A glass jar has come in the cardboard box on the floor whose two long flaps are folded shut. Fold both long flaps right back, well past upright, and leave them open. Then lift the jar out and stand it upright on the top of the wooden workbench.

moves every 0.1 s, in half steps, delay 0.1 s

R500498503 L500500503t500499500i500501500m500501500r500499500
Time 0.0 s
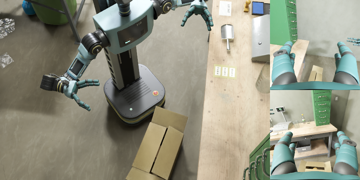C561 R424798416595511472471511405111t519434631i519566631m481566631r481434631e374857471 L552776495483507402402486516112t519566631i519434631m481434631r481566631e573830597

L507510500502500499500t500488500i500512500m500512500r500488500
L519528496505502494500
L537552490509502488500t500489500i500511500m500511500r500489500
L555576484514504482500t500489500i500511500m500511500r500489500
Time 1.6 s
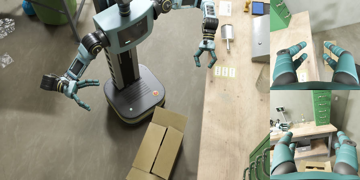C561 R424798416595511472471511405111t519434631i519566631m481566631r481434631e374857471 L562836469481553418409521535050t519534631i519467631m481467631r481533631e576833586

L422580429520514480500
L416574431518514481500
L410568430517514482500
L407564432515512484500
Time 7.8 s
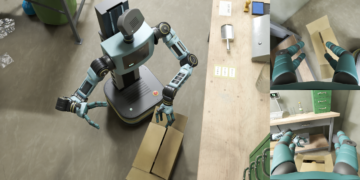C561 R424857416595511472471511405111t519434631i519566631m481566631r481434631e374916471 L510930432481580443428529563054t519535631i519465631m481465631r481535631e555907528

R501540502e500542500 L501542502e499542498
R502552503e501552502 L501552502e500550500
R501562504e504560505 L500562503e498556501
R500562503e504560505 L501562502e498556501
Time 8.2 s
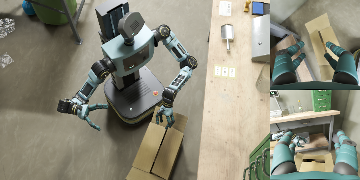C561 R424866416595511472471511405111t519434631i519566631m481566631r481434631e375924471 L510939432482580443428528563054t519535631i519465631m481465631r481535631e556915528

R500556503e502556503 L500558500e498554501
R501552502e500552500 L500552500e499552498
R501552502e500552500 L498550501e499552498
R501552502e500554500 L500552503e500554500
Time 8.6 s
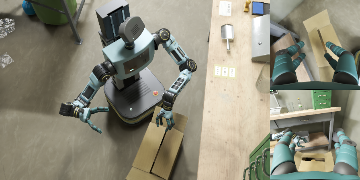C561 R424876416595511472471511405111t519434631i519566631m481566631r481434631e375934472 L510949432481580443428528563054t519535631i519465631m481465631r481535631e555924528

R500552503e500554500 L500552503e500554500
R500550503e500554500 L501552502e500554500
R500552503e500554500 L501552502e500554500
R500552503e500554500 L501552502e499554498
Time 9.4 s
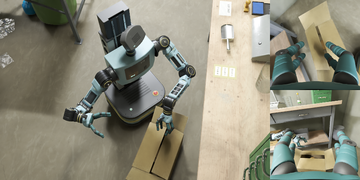C561 R424894416595511472471511405111t519434631i519566631m481566631r481434631e375952472 L510967432481580443428528563054t519535631i519465631m481465631r481535631e555943528

R500550503e500552500 L500550503e500552500
R500548503e500550500 L501548502e499550498
R501548502e500550500 L501548502e500550500
R501550502e500552500 L500550500e499550498
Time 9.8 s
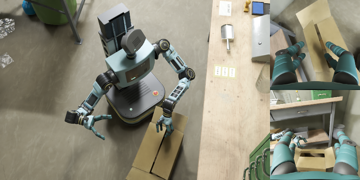C561 R424902416595511472471511405111t519434631i519566631m481566631r481434631e375961472 L510976432482580443428529563054t519535631i519465631m481465631r481535631e555951528

R501550502e500552500 L500550500e499552498
R500550503e500552500 L500550500e499552498
R500542503e498548497 L501544502e500550497
R500534503e495540494 L500534503e500544497
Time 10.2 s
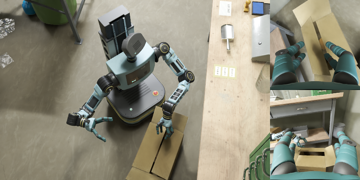C561 R424911416595511472471511405111t519434631i519566631m481566631r481434631e375970472 L510984432481580443428528563054t519535631i519465631m481465631r481535631e555960528

R501520502e495526494 L500520503e500530497
hold
hold
hold
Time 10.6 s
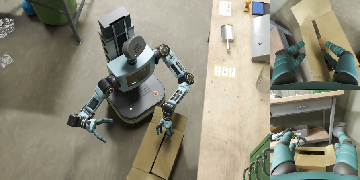C561 R424914416595511472471511405111t519434631i519566631m481566631r481434631e374973471 L510987432481580443428529563054t519535631i519465631m481465631r481535631e555964528

L497522492499500498500
L492546483498502497500
L485578474496502495500
L484594469495504494500
L487598472495504494500
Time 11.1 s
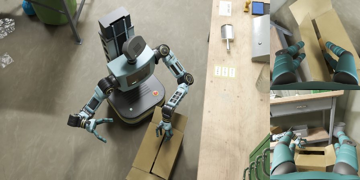C561 R424914416595511472471511405111t519434631i519566631m481566631r481434631e374973471 L508995429483580442429531564054t519535631i519465631m481465631r481535631e552966527

L494590479494502495500
L503580488
L511572492
L523548490
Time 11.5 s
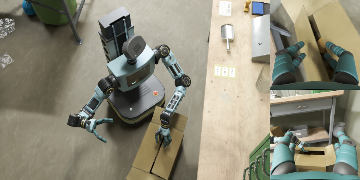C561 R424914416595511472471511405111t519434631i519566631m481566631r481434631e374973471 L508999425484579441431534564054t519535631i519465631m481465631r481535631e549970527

L532522489e496504501
L535488486
L536462485500502497500
L543442480500506490500
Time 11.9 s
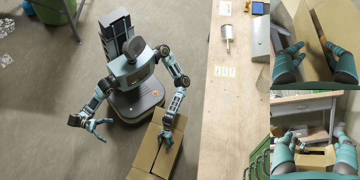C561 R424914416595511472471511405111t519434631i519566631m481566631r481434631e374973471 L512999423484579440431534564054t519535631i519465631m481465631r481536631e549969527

L552432476500510483500
L566430468498514474500
L577432462496518468500
L589448456497520462500
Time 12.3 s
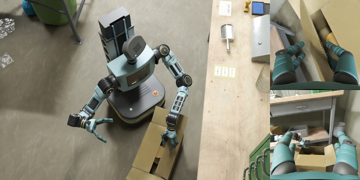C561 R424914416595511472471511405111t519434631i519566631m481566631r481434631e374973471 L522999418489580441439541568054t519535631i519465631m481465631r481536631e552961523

L597466452497522460500
L601492452497522460500
L600514453499522458500
L589536458498520461500
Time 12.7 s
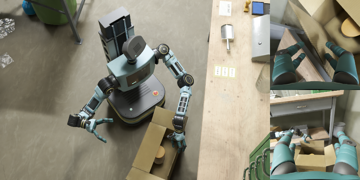C561 R424914416595511472471511405111t519434631i519566631m481566631r481434631e374973471 L539998410499580441460554574054t519535631i519465631m481465631r481536631e552953517

L576546465501518464500
L558548474501516472500
L541542482500512477500
L523528490
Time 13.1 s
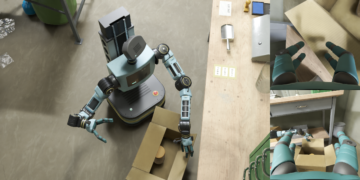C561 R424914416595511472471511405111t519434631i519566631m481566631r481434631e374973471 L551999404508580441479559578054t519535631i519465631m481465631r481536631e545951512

hold
hold
hold
hold
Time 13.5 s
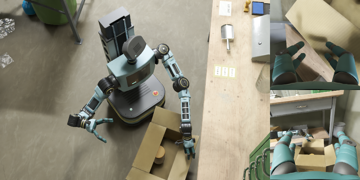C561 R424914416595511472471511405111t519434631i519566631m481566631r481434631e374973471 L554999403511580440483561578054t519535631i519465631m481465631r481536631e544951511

hold
hold
L497500500
hold
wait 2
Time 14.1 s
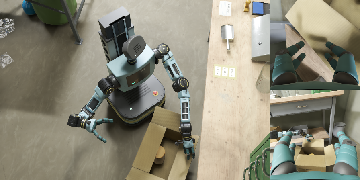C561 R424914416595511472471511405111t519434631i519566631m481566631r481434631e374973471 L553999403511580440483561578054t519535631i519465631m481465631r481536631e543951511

L491498504502496506500
L478500507502490513500
L463500510504484525500
L454502515506478531500
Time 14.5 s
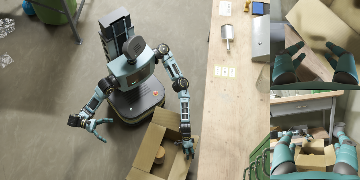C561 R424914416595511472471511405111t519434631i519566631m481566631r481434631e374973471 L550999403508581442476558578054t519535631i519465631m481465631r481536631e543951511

L448502517508476537500
L443502518509474538500
L444504519509472538500e495520506
L444504519509472538500
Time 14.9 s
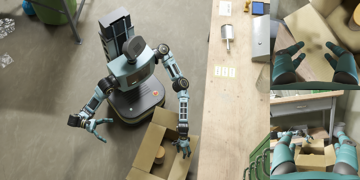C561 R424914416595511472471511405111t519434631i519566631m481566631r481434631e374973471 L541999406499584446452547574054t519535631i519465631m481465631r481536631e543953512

L446506521510472537500
L447504520510472537500
L448508524512472536500
L450508523513472538500
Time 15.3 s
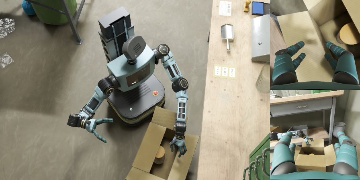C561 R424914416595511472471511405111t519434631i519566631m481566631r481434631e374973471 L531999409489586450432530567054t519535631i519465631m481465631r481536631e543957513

L451510524515472536500
L451510524515472536500
L455510526516472535500
L456512528516472535500
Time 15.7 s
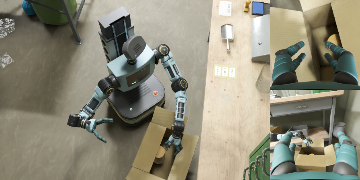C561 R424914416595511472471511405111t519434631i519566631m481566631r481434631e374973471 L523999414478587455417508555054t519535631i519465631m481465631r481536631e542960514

L456512528518472534500
L456514528520472533500
L459514528520472533500
L460516530521472532500
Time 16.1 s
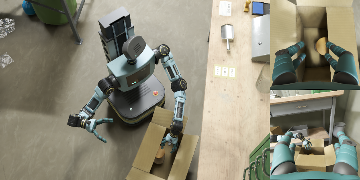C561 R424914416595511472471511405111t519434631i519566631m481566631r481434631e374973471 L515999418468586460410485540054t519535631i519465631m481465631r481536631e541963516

L461516532521472532500
L462516533524472532500
L462516533524472532500
L465520534523474530500
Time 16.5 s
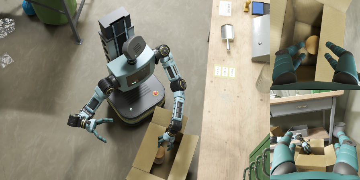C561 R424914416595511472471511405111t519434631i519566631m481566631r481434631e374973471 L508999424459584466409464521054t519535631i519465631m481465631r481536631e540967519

L467530530519478526500
L470542527514482519500
L473556520e474526509
L475562516505496506500
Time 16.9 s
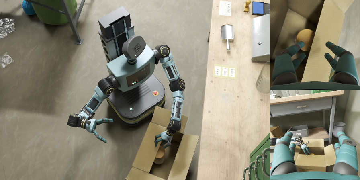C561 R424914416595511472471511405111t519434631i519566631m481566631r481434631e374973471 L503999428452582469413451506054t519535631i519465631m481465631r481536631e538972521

L471546514
L469520516
L474482512499500498500
L482454509
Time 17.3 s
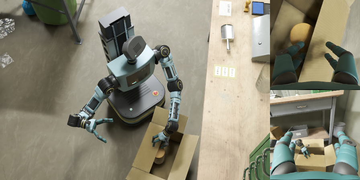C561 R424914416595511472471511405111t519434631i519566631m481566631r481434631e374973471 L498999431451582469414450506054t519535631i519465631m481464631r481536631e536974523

L484432509499500498500
L478420511496500498500
L465410516493502498500m500502500
L452404523492502496500e510500507
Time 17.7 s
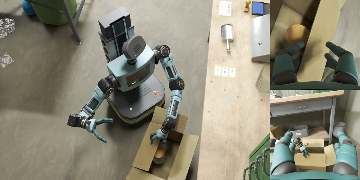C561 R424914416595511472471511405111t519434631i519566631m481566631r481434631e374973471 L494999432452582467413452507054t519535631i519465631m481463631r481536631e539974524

L437404530492502496500
L424412535492502496500m500502500
L413428540492504496500m500502500
L404444545489504496500
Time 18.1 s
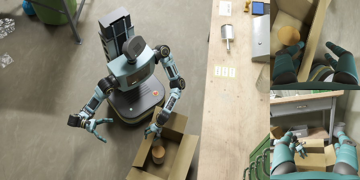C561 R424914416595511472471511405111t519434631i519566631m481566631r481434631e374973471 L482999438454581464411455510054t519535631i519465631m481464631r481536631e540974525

L396464548489504496500
L393482550489504496500e462518499
L390504550491504494500e454522502
L394520549491502494500e452524506
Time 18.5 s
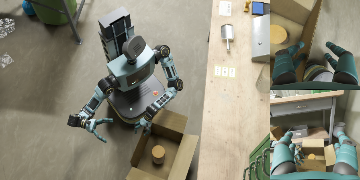C561 R424914416595511472471511405111t519434631i519566631m481566631r481434631e374973471 L464998446456580460410459515054t519535631i519465631m481465631r481536631e534976525

L406534545491502494500m500502499e456524508
L422540539492502496500
L440542530492502496500
L452538523493502498500
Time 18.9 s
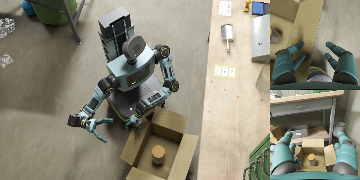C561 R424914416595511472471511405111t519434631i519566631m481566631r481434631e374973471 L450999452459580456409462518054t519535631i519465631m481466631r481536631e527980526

L471524514m500499501
L486512508
hold
Lm500499500
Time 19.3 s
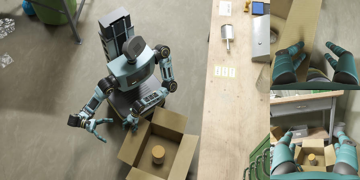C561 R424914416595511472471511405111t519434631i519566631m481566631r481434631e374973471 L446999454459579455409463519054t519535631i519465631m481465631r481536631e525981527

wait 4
L503498500
hold
hold
hold
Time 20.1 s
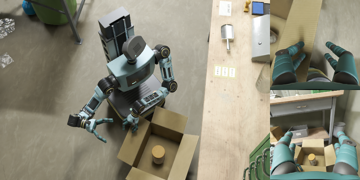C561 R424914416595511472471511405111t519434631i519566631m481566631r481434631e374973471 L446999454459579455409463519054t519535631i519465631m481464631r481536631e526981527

L522504493498500497500t500506500i500494500m500494500r500506500
L548508484494502495500t500518500i500482500m500482500r500517500
L582514473490502490500t500529500i500471500m500471500r500529500
L605518464486502488500t500522500m500476500
L619526458484502485500t500515499i500483499m500484499r500517499
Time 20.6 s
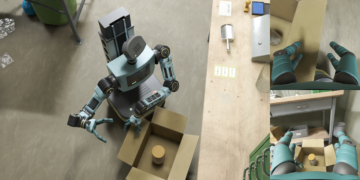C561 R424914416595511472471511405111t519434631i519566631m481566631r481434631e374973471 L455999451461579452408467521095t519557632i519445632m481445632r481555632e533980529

L625534456482502483500t500505499m500493499e560492527
L623546458481502482500
L622554459481502482500
L616564461481502482500
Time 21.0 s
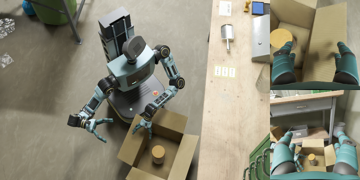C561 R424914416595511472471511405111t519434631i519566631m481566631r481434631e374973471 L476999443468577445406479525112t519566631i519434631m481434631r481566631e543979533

L610572463481502482500
L602580466481500482500
L590582470481500482500
L572572479485500484500
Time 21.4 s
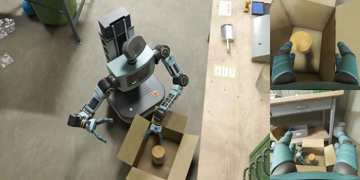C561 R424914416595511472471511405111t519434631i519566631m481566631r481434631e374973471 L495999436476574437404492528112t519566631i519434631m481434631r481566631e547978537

L551556484489502488500
L528532491
L512514496498500497500
hold
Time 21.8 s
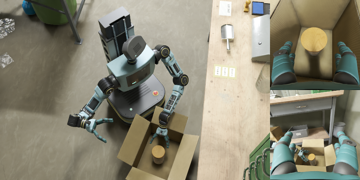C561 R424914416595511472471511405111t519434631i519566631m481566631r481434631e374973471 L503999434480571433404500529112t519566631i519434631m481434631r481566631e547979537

hold
hold
hold
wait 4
L496514495
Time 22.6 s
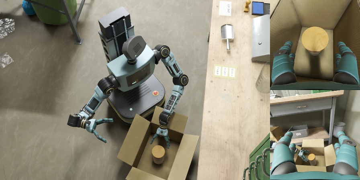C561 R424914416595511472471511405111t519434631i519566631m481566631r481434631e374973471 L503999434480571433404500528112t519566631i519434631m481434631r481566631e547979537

L496534488
L493554480
L493562478
L493558478498498501500
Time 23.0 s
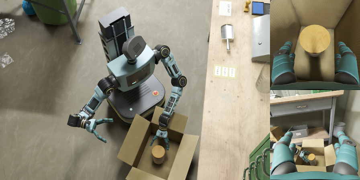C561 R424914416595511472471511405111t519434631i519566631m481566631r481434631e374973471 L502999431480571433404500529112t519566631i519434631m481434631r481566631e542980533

L494548479
L494538479
L494530479
L493526478
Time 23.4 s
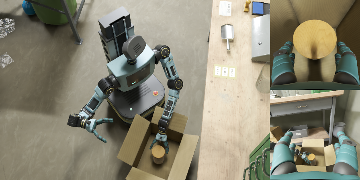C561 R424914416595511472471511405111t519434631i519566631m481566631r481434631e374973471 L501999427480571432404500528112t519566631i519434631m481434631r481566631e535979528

L494520479
L495514486
hold
hold
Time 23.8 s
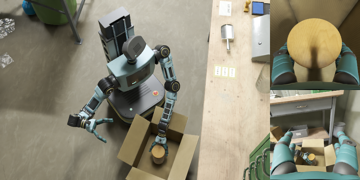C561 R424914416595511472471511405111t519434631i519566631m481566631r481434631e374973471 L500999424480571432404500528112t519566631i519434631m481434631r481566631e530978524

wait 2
Lt500495500i500505500m500505500r500495500
hold
Lt500495500i500505500m500505500r500495500
Lt500495500i500505500m500505500r500495500
Lt500495500i500505500m500505500r500495500
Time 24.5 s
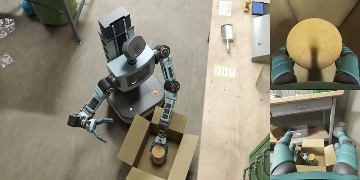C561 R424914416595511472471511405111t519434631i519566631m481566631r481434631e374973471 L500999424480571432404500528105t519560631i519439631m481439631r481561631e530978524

Lt500495500i500505500m500505500r500495500
Lt500495500i500499500m500504500r500496500
L500498500t500495500m500504500r500496500
Lt500501500m500504500r500496500
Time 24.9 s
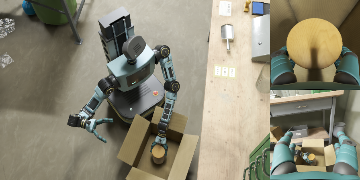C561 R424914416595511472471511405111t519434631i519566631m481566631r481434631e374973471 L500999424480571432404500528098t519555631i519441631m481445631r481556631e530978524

Lm500504500r500496500
Lm500504500r500496500
Lm500499500r500496500
Lm500499500r500496500
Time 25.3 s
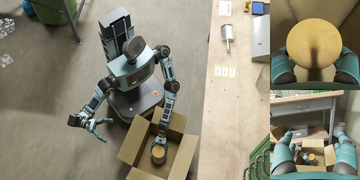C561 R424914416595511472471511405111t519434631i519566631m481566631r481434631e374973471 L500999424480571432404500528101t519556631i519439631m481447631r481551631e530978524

Lr500496500
Li500501500r500500499
Lt500489501i500517503m500517501r500484500
Lt500477502i500535503m500534499r500468498
Lt500470500i500547499m500545494r500456493
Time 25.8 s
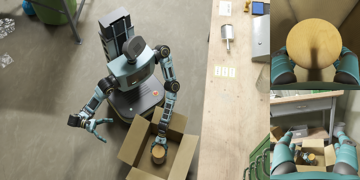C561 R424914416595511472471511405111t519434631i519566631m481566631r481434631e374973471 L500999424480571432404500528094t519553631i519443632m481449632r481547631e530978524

Lm500544494
hold
hold
hold
L501476502
